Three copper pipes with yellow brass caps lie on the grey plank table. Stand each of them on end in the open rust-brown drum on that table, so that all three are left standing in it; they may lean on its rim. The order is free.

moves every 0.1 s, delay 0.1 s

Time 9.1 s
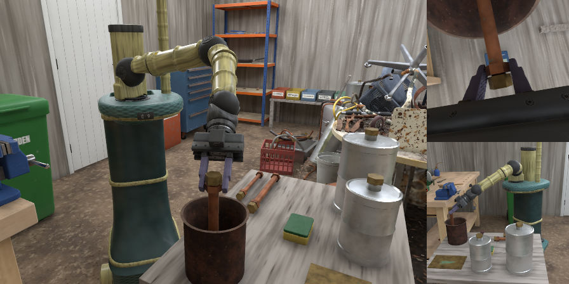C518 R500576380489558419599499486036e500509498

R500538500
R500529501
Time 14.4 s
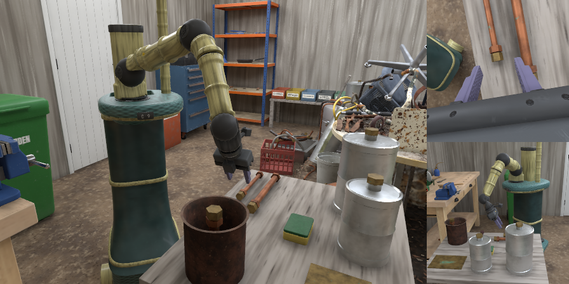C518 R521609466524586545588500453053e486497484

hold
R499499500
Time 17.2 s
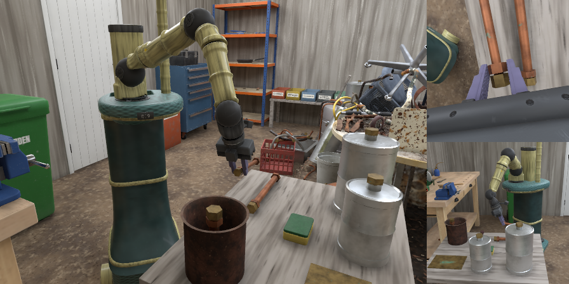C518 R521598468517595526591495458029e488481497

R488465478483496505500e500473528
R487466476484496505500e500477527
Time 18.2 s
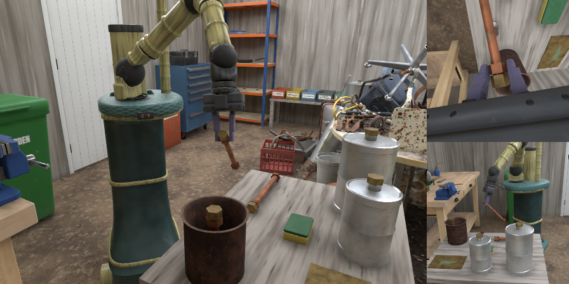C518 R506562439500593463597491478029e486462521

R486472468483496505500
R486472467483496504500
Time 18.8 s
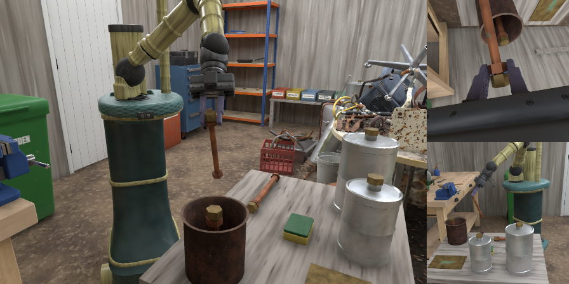C518 R498545416496572431599495490029e488463524

R489478461483496505500
R489479456484496504500
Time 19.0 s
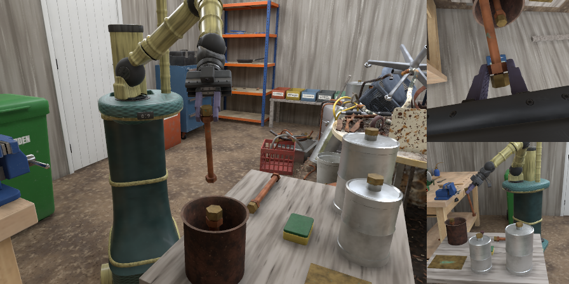C518 R496540408496562422600498493029e489466522

R491483456488497503500
R494489462493499502500
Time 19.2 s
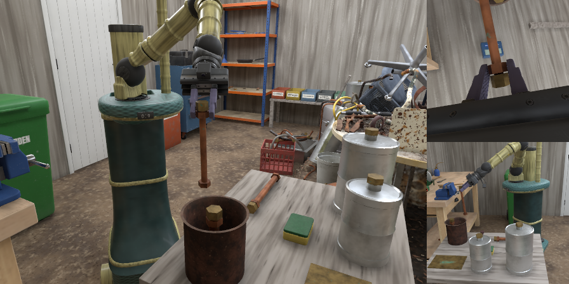C518 R493536398497554416600500496029e489468517

R498494474
R500498489499500500500
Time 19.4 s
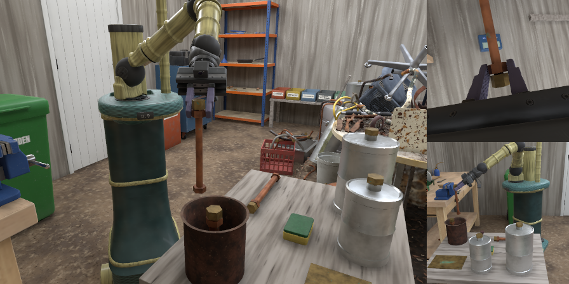C518 R493535391496552415600500496029e489470512

hold
hold
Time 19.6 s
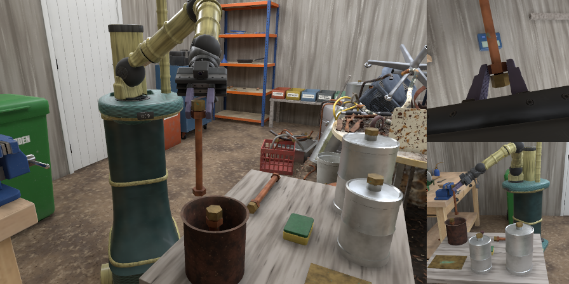C518 R493535391496552415600500496029e489471512

hold
hold
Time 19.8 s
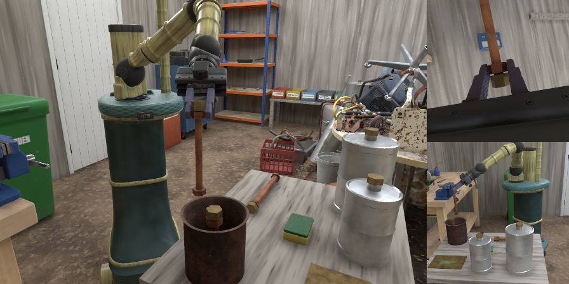C518 R493535391496552415600500496029e489471512

hold
R503499501
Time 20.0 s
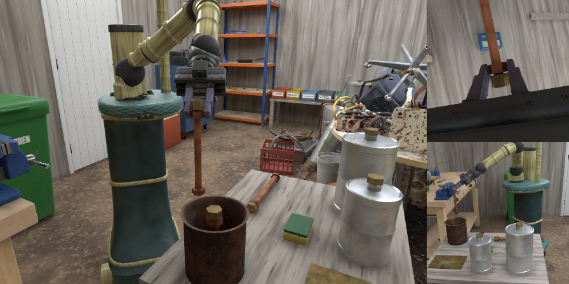C518 R493535391496552415600500496029e489471512

hold
hold
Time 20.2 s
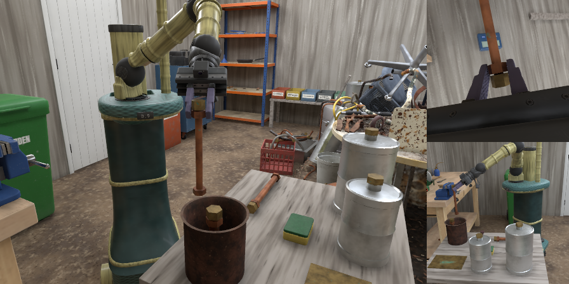C518 R493535391496552415600500496029e489471512

hold
R501511500
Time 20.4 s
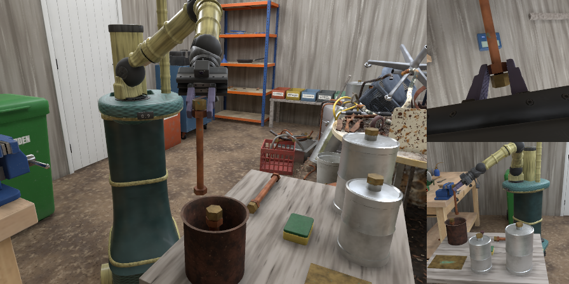C518 R494535391496552415600500496029e489471512

R502524501
R501537500
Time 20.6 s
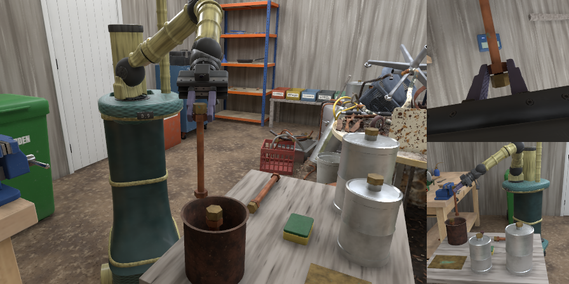C518 R494540391496552415600500496029e491474511

R500545500501500500500
R500548501
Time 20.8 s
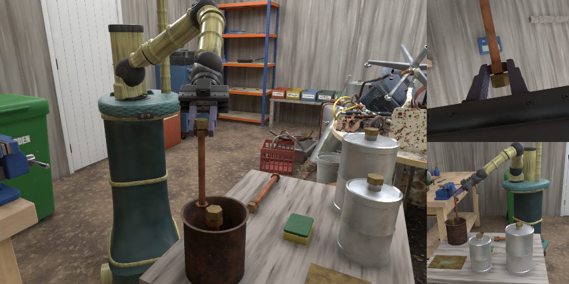C518 R494550391496552415600500496029e493479508

R500549501
R500548501
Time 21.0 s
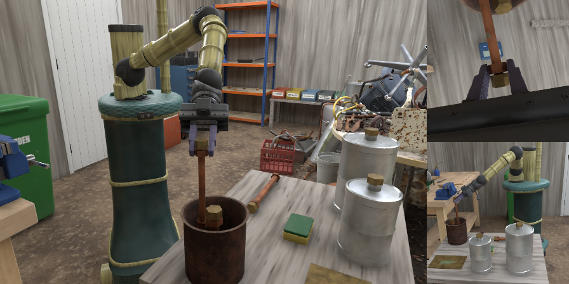C518 R494561391496553415600500496029e496486506

R500546500
R499537500
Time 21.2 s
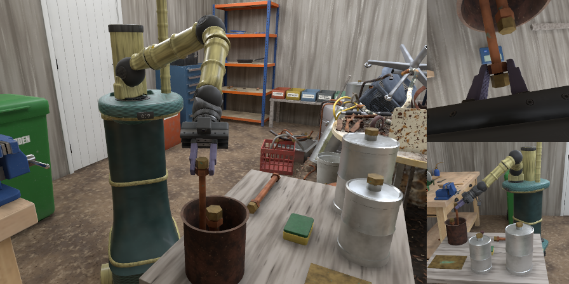C518 R494572391496553415600500496029e498493503

R500526501
R501516501
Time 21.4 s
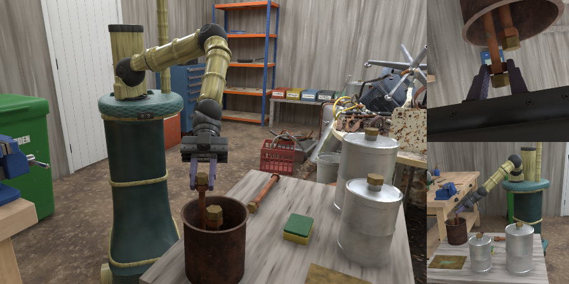C518 R494578391497553415600500496029e499498502

R500510501
R499504500
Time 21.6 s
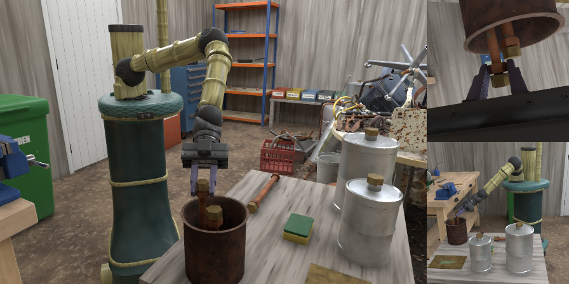C518 R494581391496553415600500496029e499500502

hold
hold
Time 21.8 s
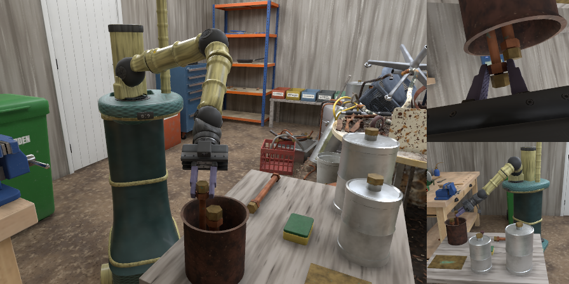C518 R494581391497552415600500496029e499500502

hold
R499501500501501500517
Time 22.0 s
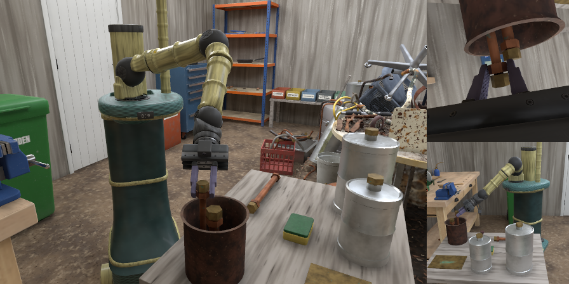C518 R494581391497552415600500496029e500500502

R499501499
hold
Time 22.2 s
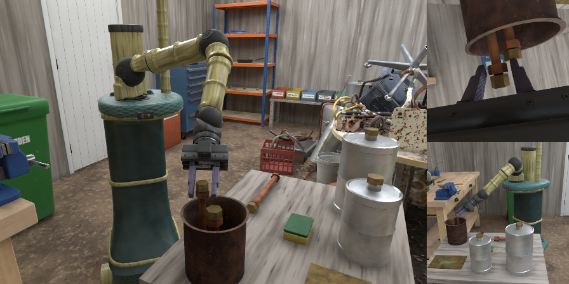C518 R494581391496553415600500495046e500501502

hold
hold
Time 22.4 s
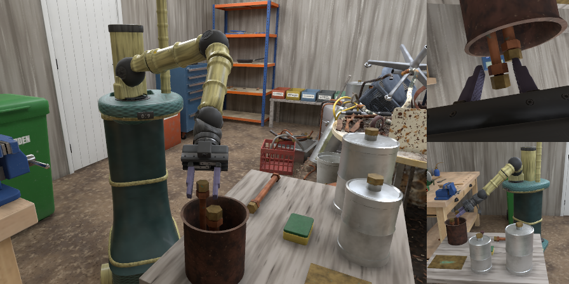C518 R494581391496553415600500495046e500501502

hold
hold
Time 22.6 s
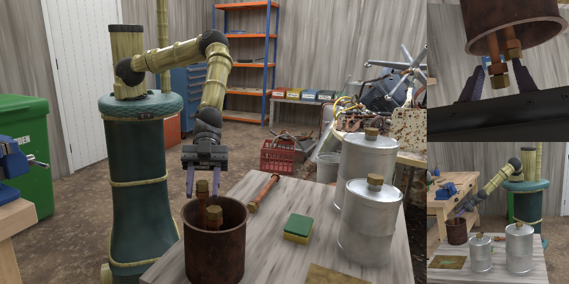C518 R494581391496553415600500495046e499500502

hold
R502492514
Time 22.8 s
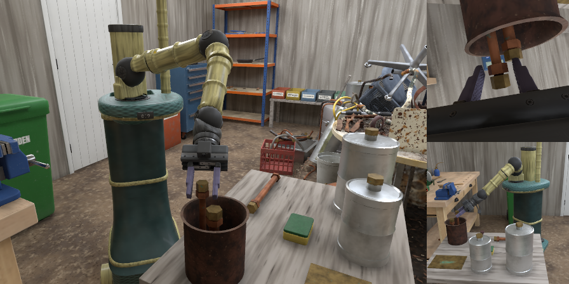C518 R494581391496553415600500495046e499500502

R504487527501500499500
R511493535505501498500
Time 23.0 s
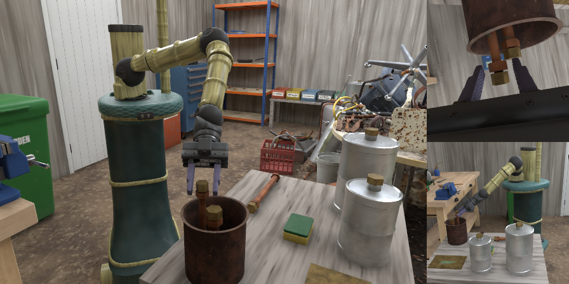C518 R495578397496553416600500495046e500496506

R517504536511502497500
R517509531516504496500
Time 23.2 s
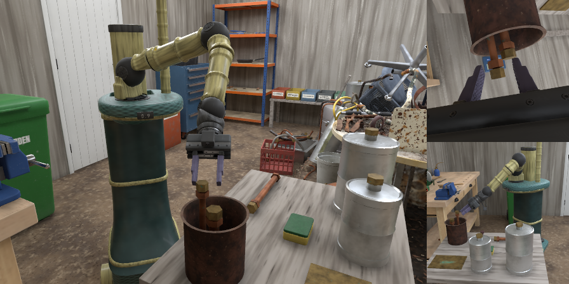C518 R499579405496560420600498494046e501492511

R515510525518504495500
R514511521518504495500
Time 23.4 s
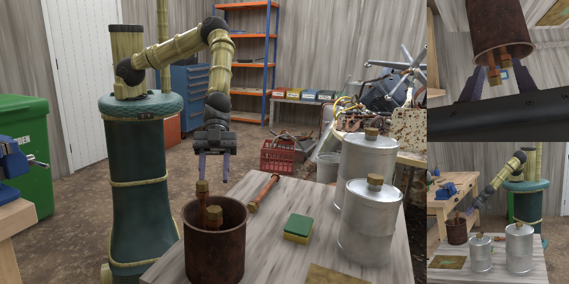C518 R502581411496570429599495490046e499488511

R514512520518504495500
R515512522518504495500
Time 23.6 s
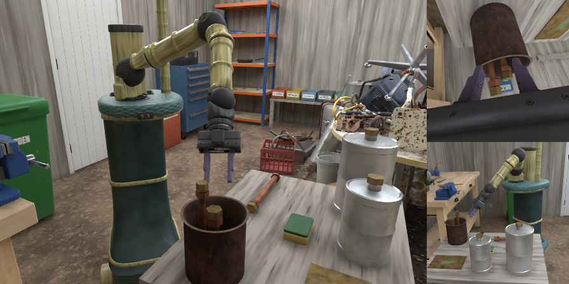C518 R505584415497579439599493486046e497485509

R515511521518504495500
R515512521518504495500
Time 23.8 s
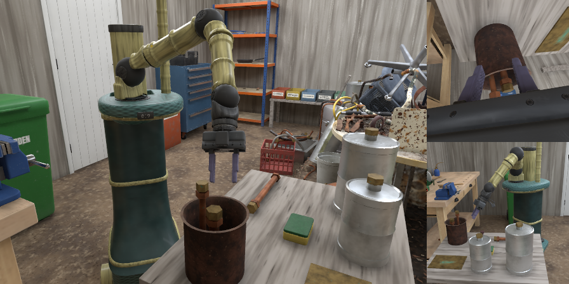C518 R508586420498587451598492482046e495483506

R515512520518504495500
R515512520518504495500
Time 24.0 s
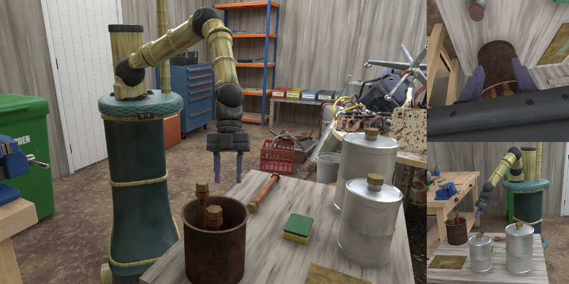C518 R512589424500593463597491477046e493483503

R515512521518504494500
R514512521518503494500
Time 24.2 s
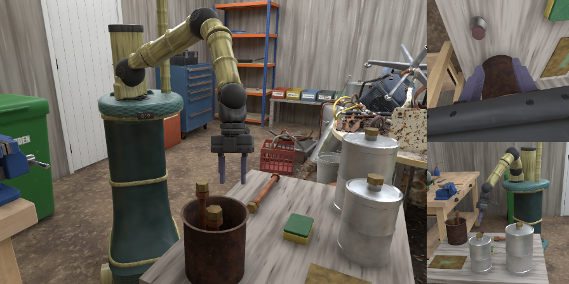C518 R515592429503597476596491473046e491484499

R514512520518503495500
R515512520518504495500
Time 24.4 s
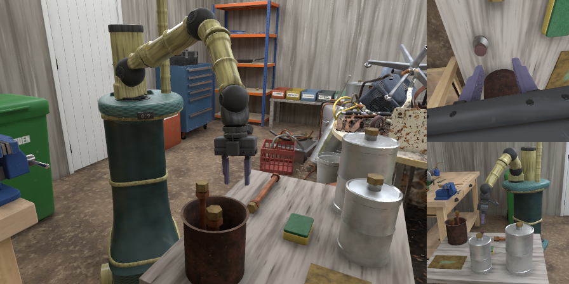C518 R518595434506599489595491470046e489486495

R515512520518504495500
R514511520518504495500
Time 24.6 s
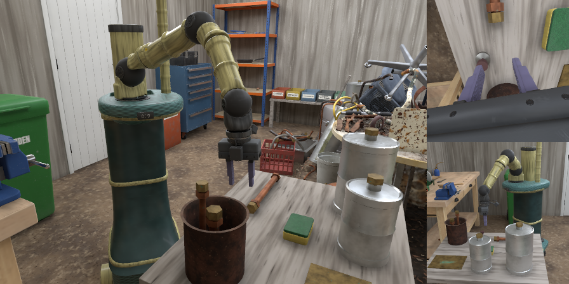C518 R521598438509600503593492465046e488489491

R514511520518504495500
R515512520518504495500
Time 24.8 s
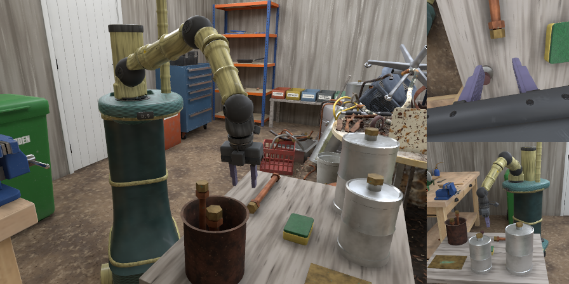C518 R524600443513598516592494461046e487493487

R516513519518504495500
R516513520518504494500
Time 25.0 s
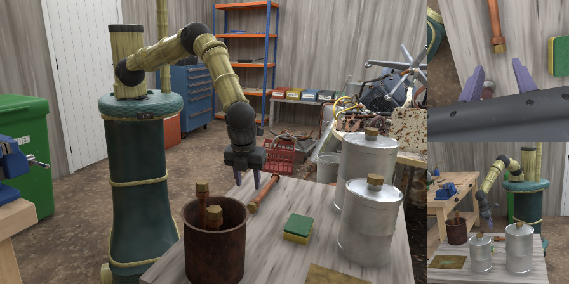C518 R528603447517594529590497457046e486499483

R515514520517503495500
R514517519513503496500
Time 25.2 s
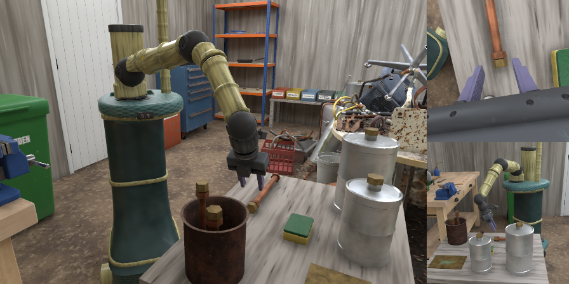C518 R531606451521589541589499455046e485505480

R512518517508502497500
R507511511504501498500
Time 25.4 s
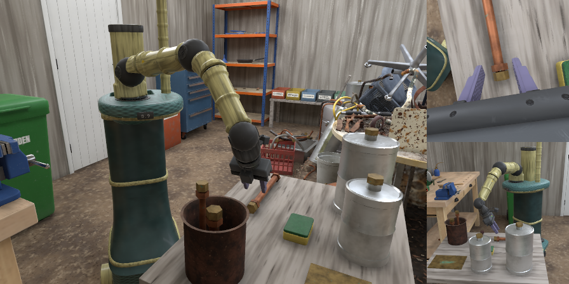C518 R534610455524586546589500454046e485510478

hold
R500500500
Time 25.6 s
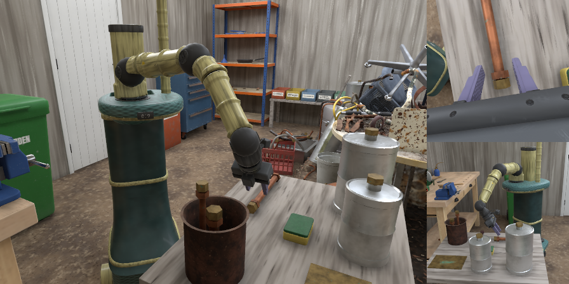C518 R535611456525585547588500453046e485511478

hold
hold
hold
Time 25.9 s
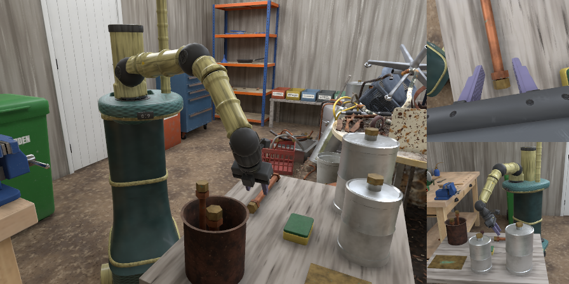C518 R535611456525585547588500453046e485511478

R499500499
R498500499
hold
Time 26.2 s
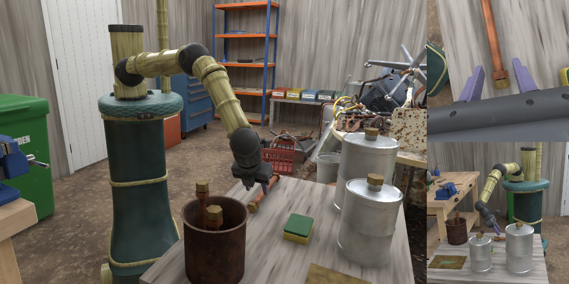C518 R535611456525585547588500453046e485511478

hold
hold
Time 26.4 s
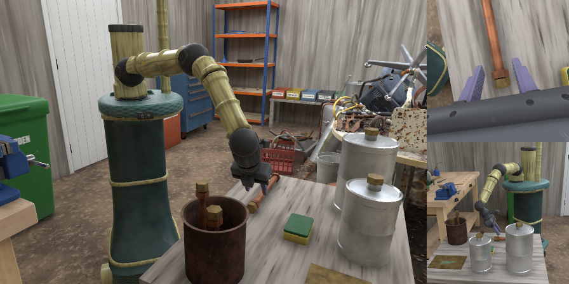C518 R534611456525585547588500453046e485511478

R502509505
R504519511
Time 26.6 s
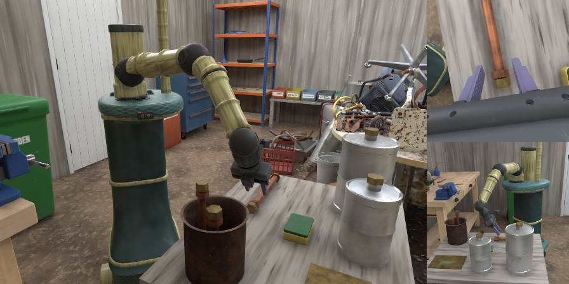C518 R535613457525585547588500453046e485512478

R506526514
R507526514
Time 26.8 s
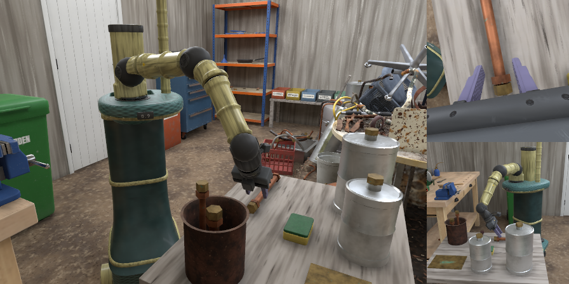C518 R536619460525585547588500453046e487516479

R506521512
R504513508
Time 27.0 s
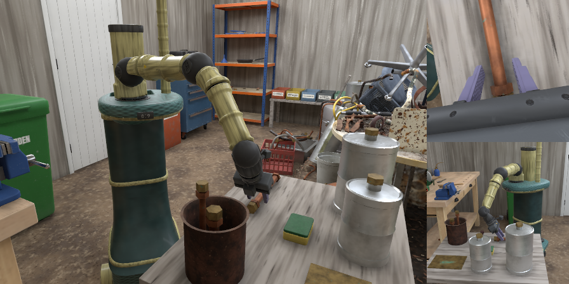C518 R537624463525585547588500453046e488519480

R502506504
hold
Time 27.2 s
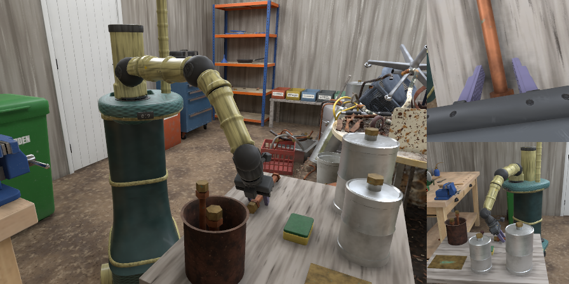C518 R538625464525585547588500453046e488520480

hold
hold
R500500500500500500460
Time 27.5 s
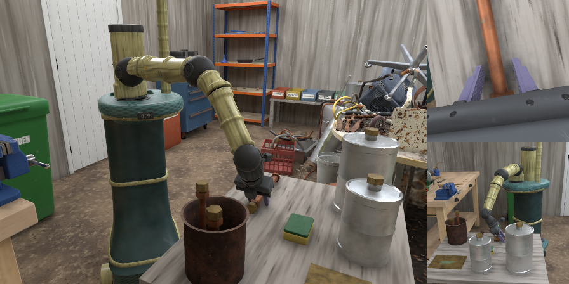C518 R538625464525585547588500453046e488520480

R500500500500500500460
R499500500500500500460
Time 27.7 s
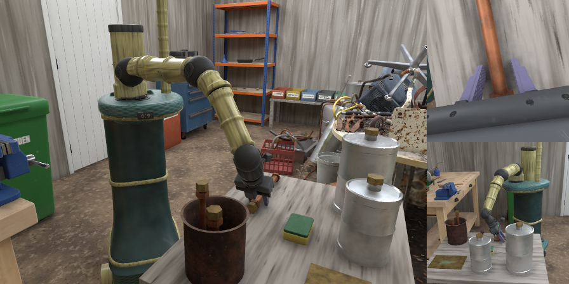C518 R538625464525585547588500453022e488520480

R500499500500500500478
hold
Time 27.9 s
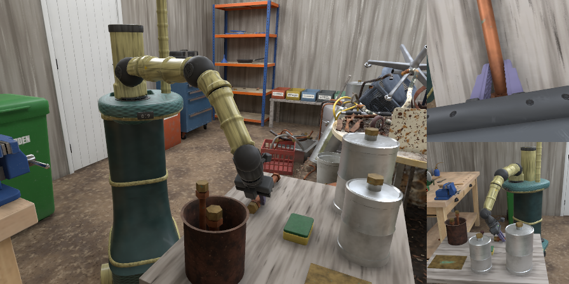C518 R538625464525585547588500453021e488520480

hold
R500492500
R499478499
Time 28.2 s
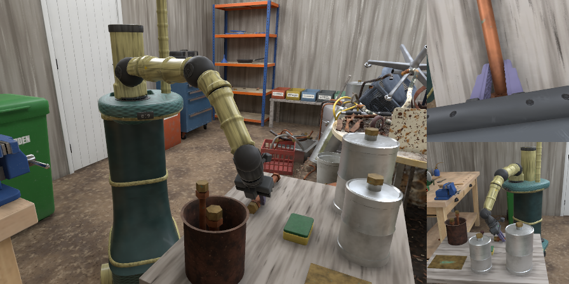C518 R538624463525585547588500453021e488519480

R498462497498500500500
R496453493494499501500
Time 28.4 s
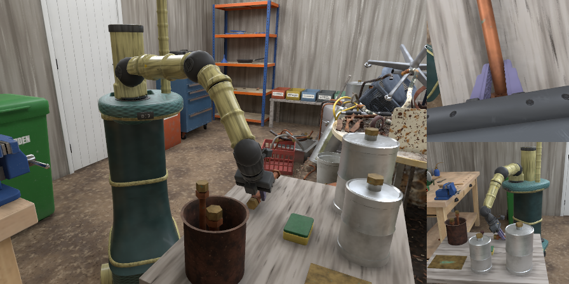C518 R537617463525586545588500453021e488512481

R495451489490498503500
R494455487487497505500
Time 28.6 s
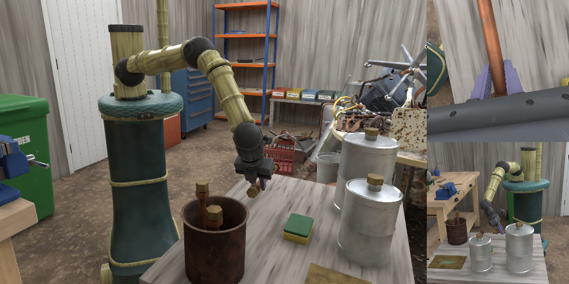C518 R536606460522590539589498454021e488501485

R493458486484497505500
R493460485483496505500
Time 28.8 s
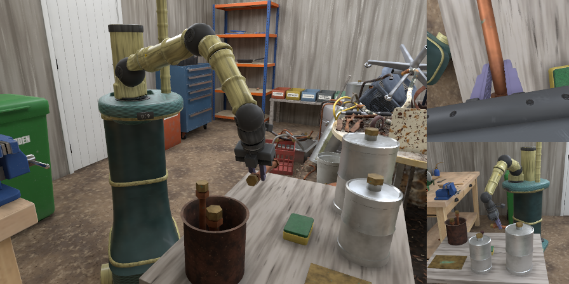C518 R535597457518594528590496457021e489492491

R492461482484496506500
R492463479484497506500
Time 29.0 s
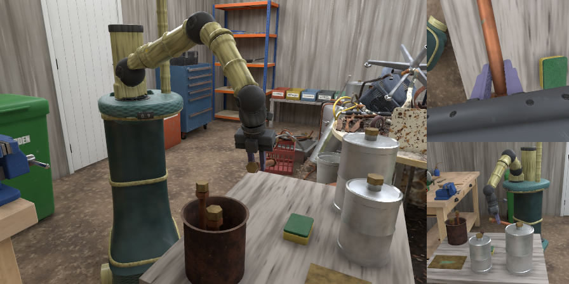C518 R534588454513598516592494461021e490485497

R491463478483497505500
R490462478483497505500e504482527
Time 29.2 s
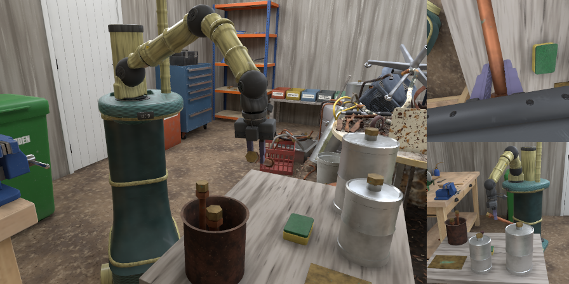C518 R532580448509600503593493464021e490479502

R490463477484497505500e506487528
R491464476484496505500e508492527
